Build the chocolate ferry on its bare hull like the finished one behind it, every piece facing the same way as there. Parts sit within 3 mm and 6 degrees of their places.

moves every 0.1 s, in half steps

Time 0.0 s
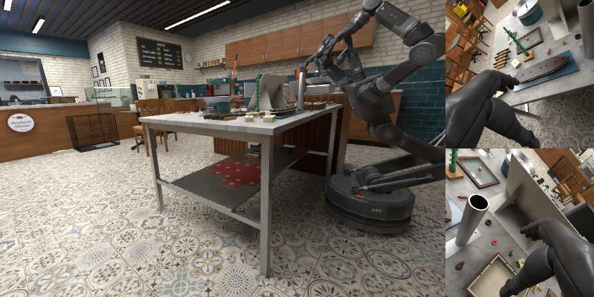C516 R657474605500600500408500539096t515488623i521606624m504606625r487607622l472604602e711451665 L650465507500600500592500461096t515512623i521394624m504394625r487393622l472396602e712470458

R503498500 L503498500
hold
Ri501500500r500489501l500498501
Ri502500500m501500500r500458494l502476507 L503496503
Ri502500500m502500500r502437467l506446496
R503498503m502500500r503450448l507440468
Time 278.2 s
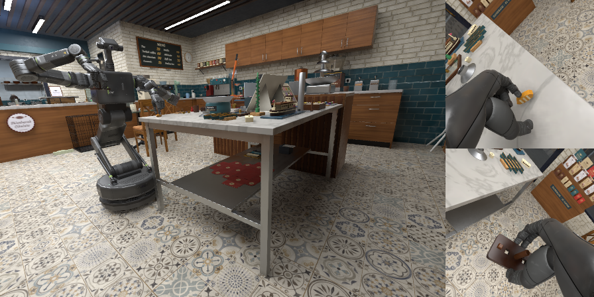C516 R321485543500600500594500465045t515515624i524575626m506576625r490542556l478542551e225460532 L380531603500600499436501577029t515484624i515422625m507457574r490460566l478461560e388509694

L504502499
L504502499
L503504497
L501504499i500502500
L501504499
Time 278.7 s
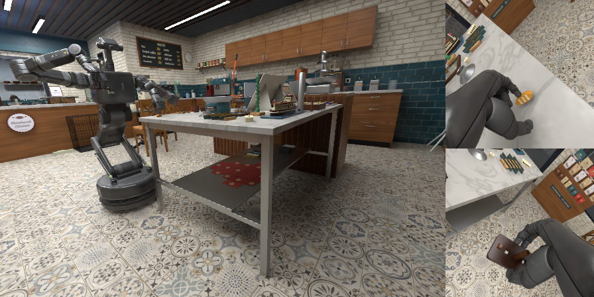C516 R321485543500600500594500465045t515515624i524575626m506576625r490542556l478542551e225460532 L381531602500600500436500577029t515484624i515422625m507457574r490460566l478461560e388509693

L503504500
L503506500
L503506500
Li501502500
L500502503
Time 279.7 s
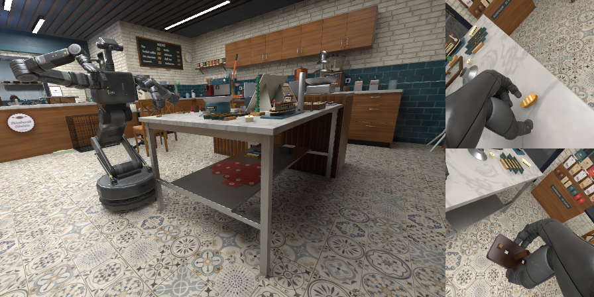C516 R321485543500600500594500465045t515515624i524575626m506576625r490542556l478542551e225460532 L382527602500600500436500577029t515484624i515423625m507457574r490460566l478461560e389507691

hold
hold
hold
Lt500501500i500498500m500500501
Lt500507501i502492501m499499512
Lt500515501i504485501m498487533
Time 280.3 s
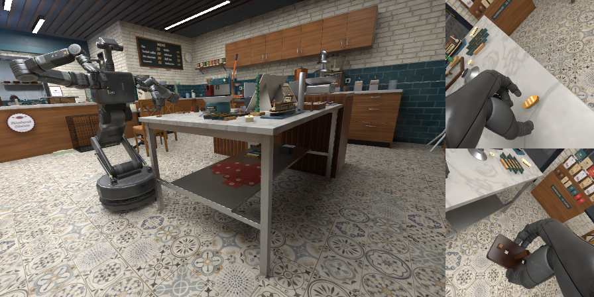C516 R321485543500600500594500465045t515515624i524575626m506576625r490542556l478542551e225460532 L382525602500600500436500577036t515488625i516417626m506457582r490460566l478461560e389506691

Lt501519500i505478499m499458546
Lt501518499i506481498m501446537
Lt500512498i505488498m502457516
Lt499509498m501479502
Li502498500m500488499
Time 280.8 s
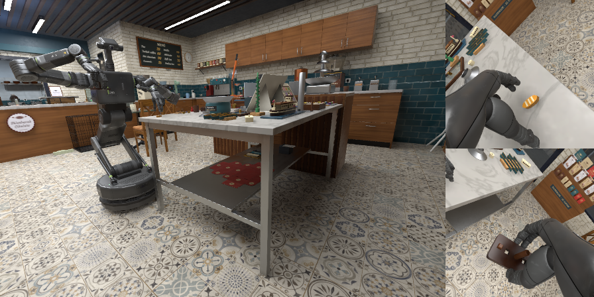C516 R321485543500600500594500465045t515515624i524575626m506576625r490542556l478542551e225460532 L382525602500600500436500577096t515511623i523395624m506400626r490460566l478461560e389506691

hold
Lt500499501i500502501m500500499
L501498499500498500500t500492501i500509501m500509500
L504498496500494500500t500488501i500512500m500512500
L508498489500488500500t500486501i500511500m500513500
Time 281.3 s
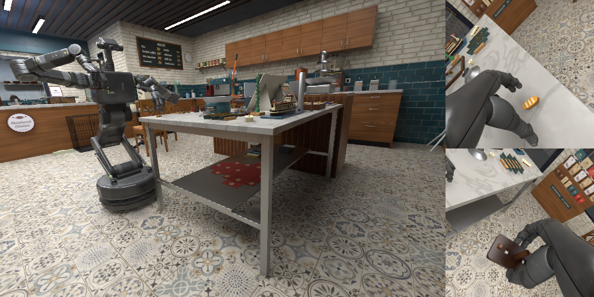C516 R321485543500600500594500465045t515515624i524575626m506576625r490542556l478542551e225460532 L382525601500600500434500575083t514504624i524406625m506405625r490460566l478461560e389507690

L511500483501484499500i500510500m500512500
L510502481500486500500i500512500m500512500
L507506487500490500500t500497498i500511500m500512500
L504506496t500492499i500510499m500506500
Lt500489500i500505500m500505500
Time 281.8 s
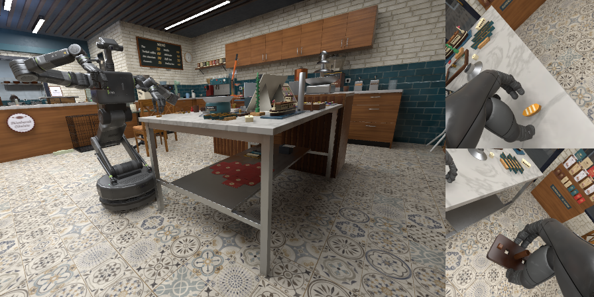C516 R321485543500600500594500465045t515515624i524575626m506576625r490542556l478542551e225460532 L384527597500600501427500569054t515491624i524423625m506421625r490460566l478461560e388507685

L501500501t500499500i500501500m500501500
Lt501496500i500503500m500504500l500500499
Lt500498500i500502500m500502500l501500500
Lt500495500
Lt500499500
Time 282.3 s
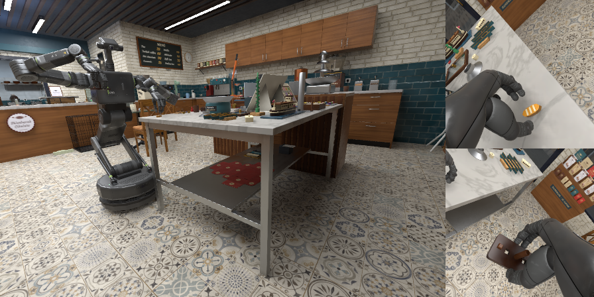C516 R321485543500600500594500465045t515515624i524575626m506576625r490542556l478542551e225460532 L385527597500600500427500569045t515485624i524425625m506425625r490460566l479461559e388507685

L497504503
L496514504t500495500i500505500m500505500
L496526504
L499530504t500495500i500505500m500505500
L500528503t500496500i500505500m500505500
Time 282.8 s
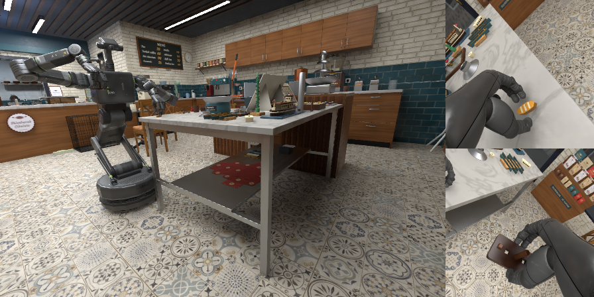C516 R321485543500600500594500465045t515515624i524575626m506576625r490542556l478542551e225460532 L384532597500600501427500569034t515480624i524430625m506430625r490460566l479461559e387509686

L500520503t500496500i500505500m500505500
L500510503t500496500i500505500m500505500
Lt500496500i500505500m500505500
Lt500495500i500505500m500505500
Lt500495500i500505500m500505500
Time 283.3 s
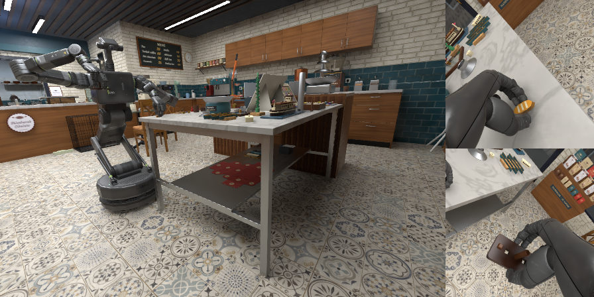C516 R321485543500600500594500465045t515515624i524575626m506576625r490542556l478542551e225460532 L384535598500600500427500569020t515473624i524439625m506438625r490460566l479461559e387511687

Lt500495500i500505500m500505500
Lt500495500i500505500m500505500
Lt500498500i500505500m500505500
Lt500497499i500501499m500501499
Lt500492497i499503498m500502498r500500499l500500499
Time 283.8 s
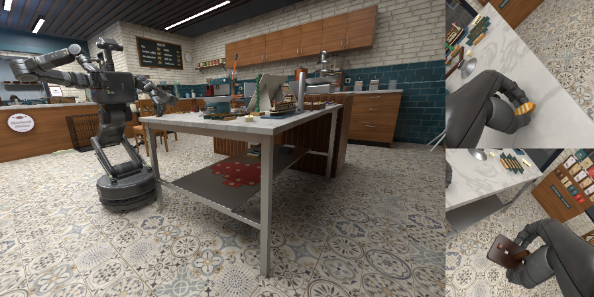C516 R321485543500600500594500465045t515515624i524575626m506576625r490542556l478542551e225460532 L384534598500600500427500569014t515472625i524443625m506442625r490460566l479461559e387511687

Lt501487496i499504498m500503497r500500497l500500497
Lm500505498
Li499505498r500500497l501500497
Li499506498r500500497
Ll501499498
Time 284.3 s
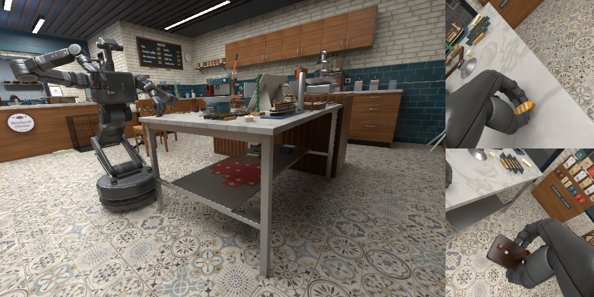C516 R321485543500600500594500465045t515515624i524575626m506576625r490542556l478542551e225460532 L384535598500600500427500569012t515469624i524442625m506442625r491460561l480461555e387511687

Lr500500497l500500498
L499494501
L499486501r500499497l500500498
L499474501
L500460503
L501450501r499499499l500499499e513474487
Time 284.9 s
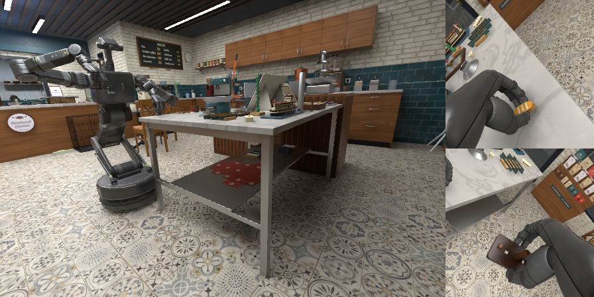C516 R321485543500600500594500465045t515515624i524575626m506576625r490542556l478542551e225460532 L384530598500600500427500569012t515469624i524442625m506442625r491459558l479460552e387509686

L501438501
L500436503
L499446501r500499499l500499499
L500464503
L500482503
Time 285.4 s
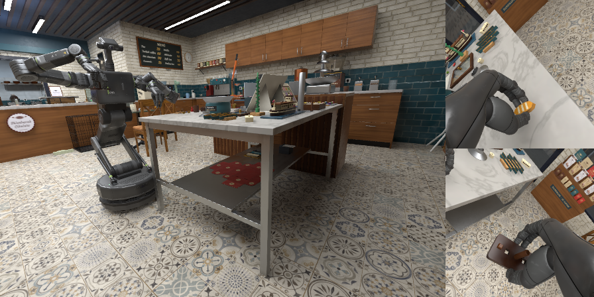C516 R321485543500600500594500465045t515515624i524575626m506576625r490542556l478542551e225460532 L384518597500600500427500569012t515469624i524442625m506442625r490458556l478459551e390503682

hold
hold
hold
B500499502
B500495507
B500491515
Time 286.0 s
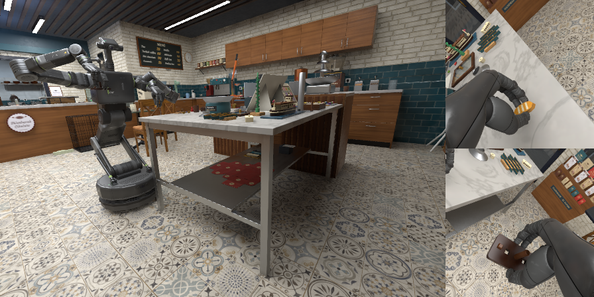C516 R322485543500600500594500466045t515515624i524575626m506576625r490542556l478542551e226460531 L384517598500600500427500568012t515469624i524442625m506442625r490458556l478459551e390503682

B500486522
B500482529
Lt502490498m499506497r500499499 B501478535
B501474541
B501470548
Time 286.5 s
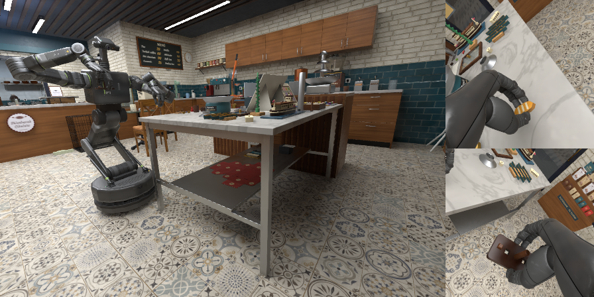C516 R330485541500600500598500478045t515515624i524575626m506576625r490542556l478542551e235460519 L385517604500600500419500558012t516470624i524442625m506443625r490457556l478459551e380503687

B501467554
B502463559
B502460564
B503457570
B503455573
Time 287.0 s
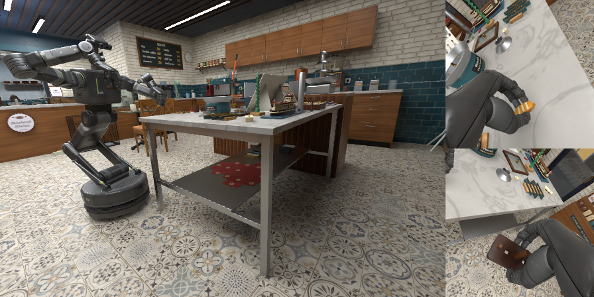C516 R344485541500600500600500501045t515515624i524575626m506576625r490542556l478542551e256460498 L383517614500600500407500538012t516470624i524442625m506443625r490457555l478459551e361503695

B503452577
B503450580
B504449582
B504447584
Lt501489497m500504498 B504447585
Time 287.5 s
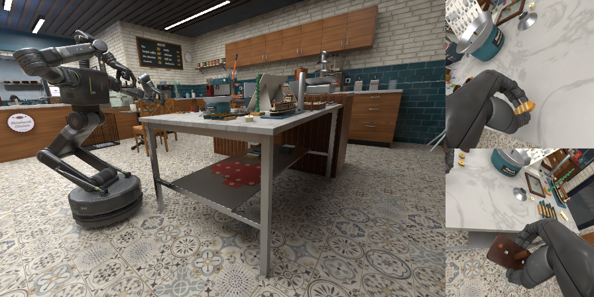C516 R362485545500600500595500531045t515515624i524575626m506576625r490542556l478542551e290460478 L378517627500600500400500509012t516470624i524442625m506443625r490457555l478459551e333503697

B504445588
B504445588
B504447586
B504447585
B504448584
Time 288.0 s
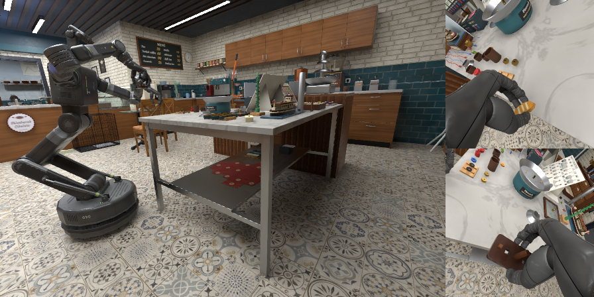C516 R380485555500600500581500559045t515515624i524575626m506576625r490542556l478542551e332460469 L368517638500600500403500477012t516470624i524442625m506443625r490457555l478459551e304503690

B503449582
B503450581
B503452578
B503454573
B503457569
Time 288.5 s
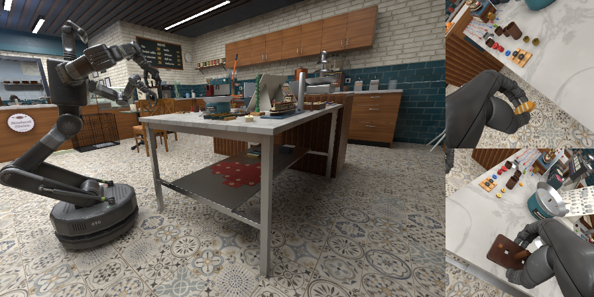C516 R392485568500600500561500579045t515515624i524575626m506576625r490542556l478542551e371460473 L358517644500600500413500451012t516470624i524442625m506443625r490457555l478459551e280503676

B502460564
B502463559
B501467553
B501471548
B501474542
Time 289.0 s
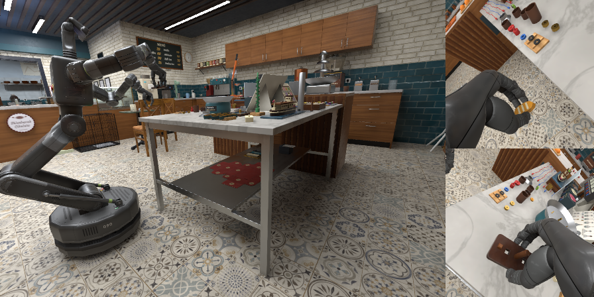C516 R397485580500600500544500590045t515515624i524575626m506576625r490542556l478542551e397460483 L349517647500600500425500434012t516470624i524442625m506443625r490457555l478459551e266503662

Lt500489497 B501478535
B501482528
B500487521
B500491515
B500496508
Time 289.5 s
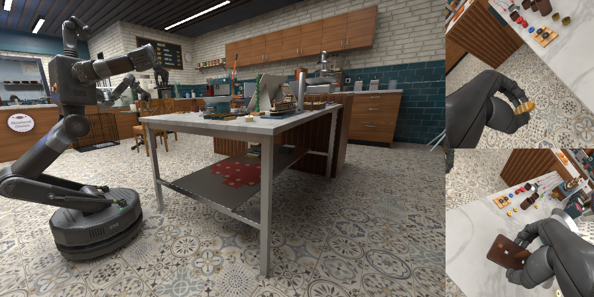C516 R399485585500600500536500593045t515515624i524575626m506576625r490542556l478542551e409460489 L345517648500600500431500428012t515470624i524443625m506442625r490457555l478459551e261503655

B500498502
B500496499
B500492499
B500487500
B500483500
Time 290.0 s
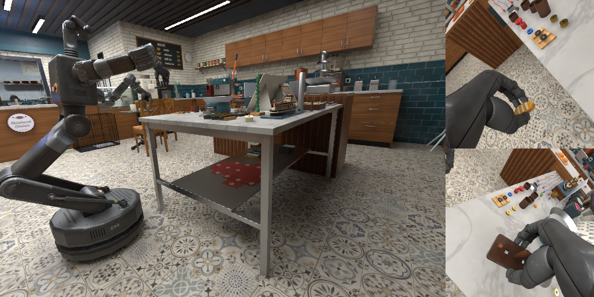C516 R402485583500600500536500593045t515515624i524575626m506576625r490542556l478542551e411460487 L348517646500600500431500428012t515470624i524443625m506442625r490457555l478459551e263503653

B500479500
B500475500
B500472500
B500468500
B501465500
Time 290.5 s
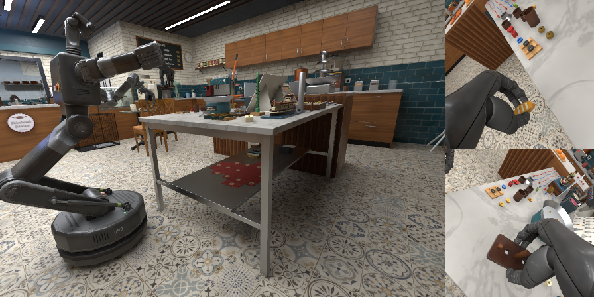C516 R413485573500600500536500593045t515515624i524575626m506576625r490542556l478542551e422460478 L359517636500600500431500428012t515470624i524443625m506442625r490457555l478459551e273503644

B501461500
B501457500
B500454500
B500450500
B500448500
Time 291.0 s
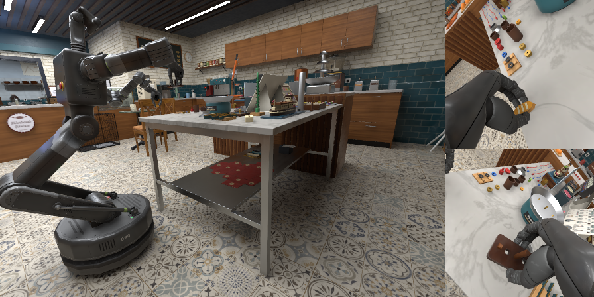C516 R431485557500600500536500593045t515515624i524575626m506576625r490542556l478542551e439460463 L377517620500600500431500428012t515470624i524443625m506442625r490457555l478459551e291503629

B501445500
B501443500
B501440500
B500438499
B500435499
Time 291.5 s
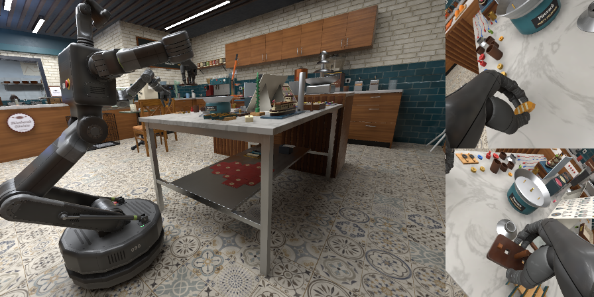C516 R455485537500600500536500593045t515515624i524575626m506576625r490542556l478542551e463460443 L401517600500600500431500428012t515470624i524443625m506442625r490457555l478459551e315503609

B500434500
B501432500
B501430500
B501431500
B500430500
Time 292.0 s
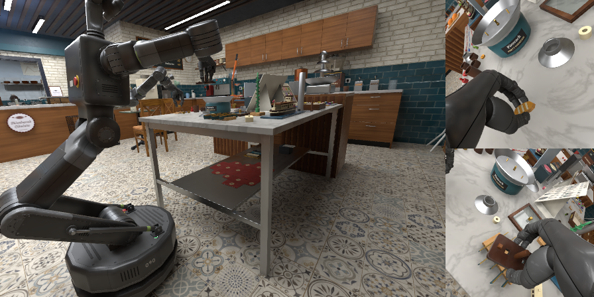C516 R483485513500600500536500593045t515515624i524575626m506576625r490542556l478542551e490460419 L429517576499600500431500428012t515470624i524443625m506442625r490457555l478459551e342503586

Lt501489497i498506498m500504499 B500429499
B501427499
B501427500
B501427500
B501427500
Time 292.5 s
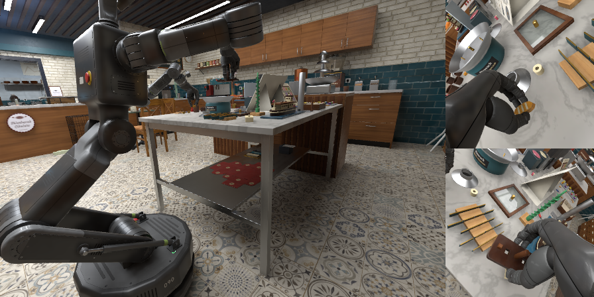C516 R513485488500600500536500593045t515515624i524575626m506576625r490542556l478542551e519460394 L459517551499600500430500428012t515470624i523442625m506442625r490457555l478459551e371503561

B501429500
B500429500
B500430500
B500431499
B501433500
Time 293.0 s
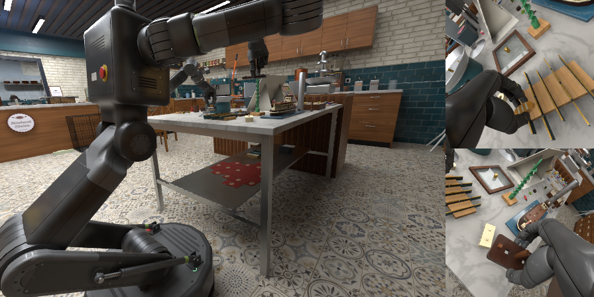C516 R540485463500600500536500593045t515515624i524575626m506576625r490542556l478542551e547460370 L487517527500600500430500428012t515470624i523442625m506442625r490457555l478459551e399503536

B501435500
B501437500
B500438499
B500441500
B500445500
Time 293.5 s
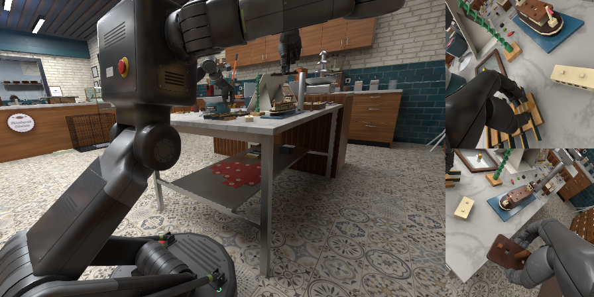C516 R565485442500600500536500593045t515515624i524575626m506576625r490542556l478542551e572460348 L511517506499600500430500428012t515470624i523442625m506442625r490457555l478459551e425503515

B501447500
B501449500
B501452500
B500456500
B500459499
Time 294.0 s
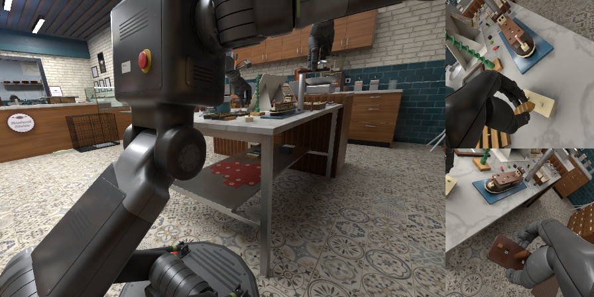C516 R585486426500600500536500593045t515515624i524575626m506576625r490542556l478542551e592460331 L531517489499600500430500428012t515470624i523442625m506442625r490457555l478459551e445503498

B500463500
B501465500
B500470500
B500474500
B500478500
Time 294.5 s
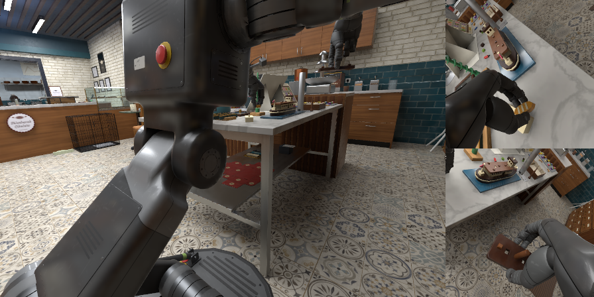C516 R597485415500600500536500593045t515515624i524575626m506576625r490542556l478542551e605460320 L543517478499600500430500428012t515470624i523442625m506442625r490457555l478459551e458503486

B501482500
B500486500
B500490500
B500494500
hold
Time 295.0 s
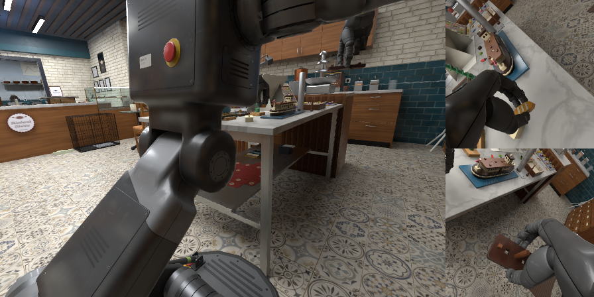C516 R601485411500600500536500593045t515515624i524575626m506576625r490542556l478542551e611460315 L548517475499600500430500428012t515470624i523442625m506442625r490457555l478459551e463503482

hold
hold
B501498502
B502494506
B503489512
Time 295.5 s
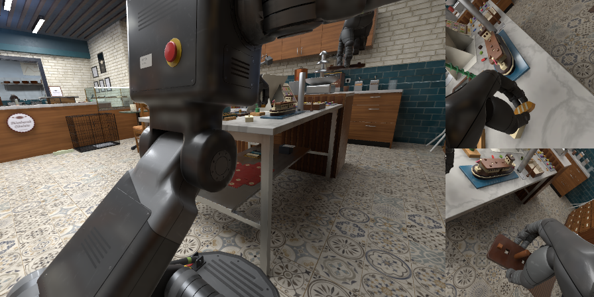C516 R602485412500600500535500594045t515515624i524575626m506576625r490542556l478542551e612460316 L547517475500600500431500427012t515470624i523442625m506442625r490457555l478459551e463503481

B505484518
B507479524
B509474530
B510469535
B512465541
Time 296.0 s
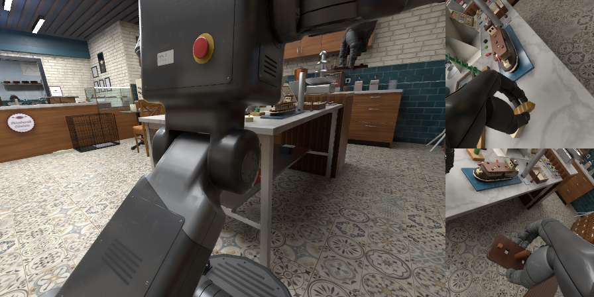C516 R609485419500600500525500597045t515515624i524575626m506576625r490542556l478542551e627460324 L548517476500600500439500421012t515470624i523442625m506442625r490457555l478459551e464503474

Li499505498m500505497 B513461546
B515457549
B517452555
B519448559
B520446563
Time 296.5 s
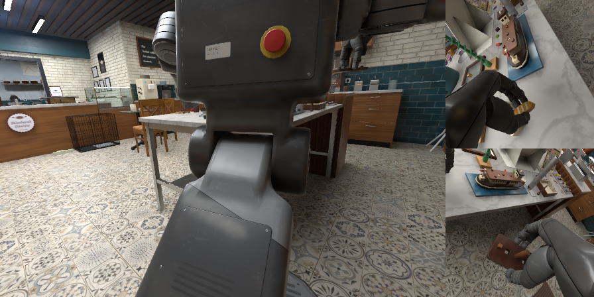C516 R620485434500600500506500600045t515515624i524575626m506576625r490542556l478542551e656460344 L549517478500600500456500410012t515470624i523442625m506442625r490457555l478459551e467503461

B521443566
B522440571
B523437573
B524435575
B526433578
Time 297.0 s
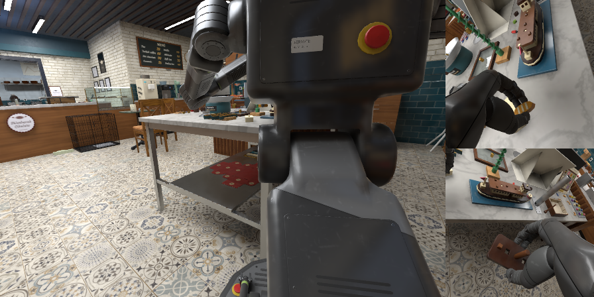C516 R630485458500600500479500598045t515515624i524575626m506576625r490542556l478542551e687460378 L550517481500600500481500402012t515470624i523442625m506442625r490457555l478459551e475503443

B526433579
B527431580
B527431581
B527431581
B526431581
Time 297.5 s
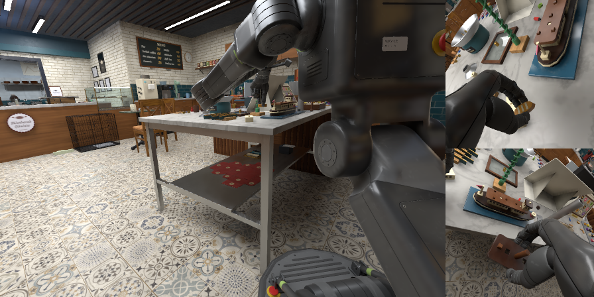C516 R633485486500600500452500588045t515515624i524575626m506576625r490542556l478542551e711460427 L550517486500600500510500401012t515470624i523442625m506442625r490457555l478459551e488503427

B526431581
B526433579
B526432578
Rt500512498i499493498m499495499 B525434576
B524436574
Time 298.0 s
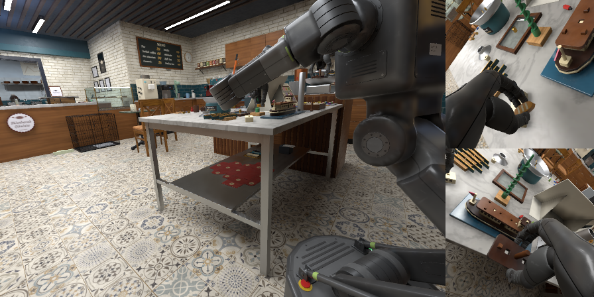C516 R628485514500600500429500570045t515515624i524575625m506576625r490542556l478542551e720460480 L549517490500600500538500408012t515470624i523442625m506442625r490457555l478459551e506503416

B523439572
B521442568
B520445565
B519447562
B518451557
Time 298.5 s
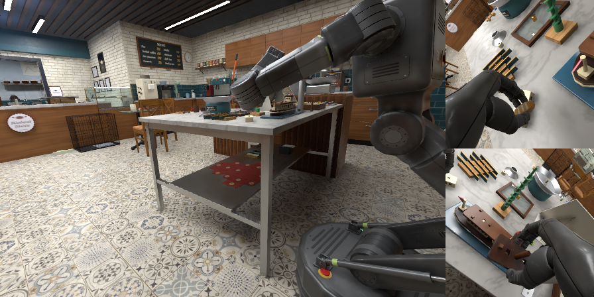C516 R618485535500600500414500551045t515515624i524575625m506576625r490542556l478542551e714460525 L546517492500600500559500420012t515470624i523442625m506442625r490457555l478459551e524503410

B516455552
B514459547
B513463542
B511467537
B509472532
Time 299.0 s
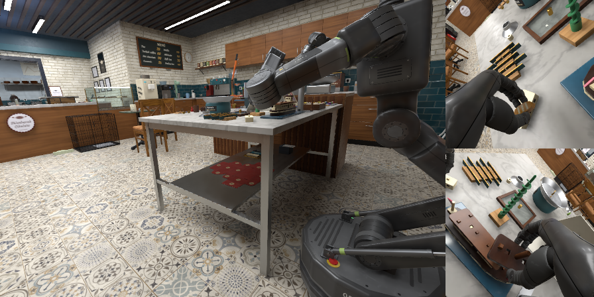C516 R608485547500600500407500537045t515515624i524575625m506576625r490542556l478542551e705460554 L545517494500600500571500430012t515470624i523442625m506442625r490457555l478459551e536503409

B507477527
B506482521
B504487515
B503492509
hold
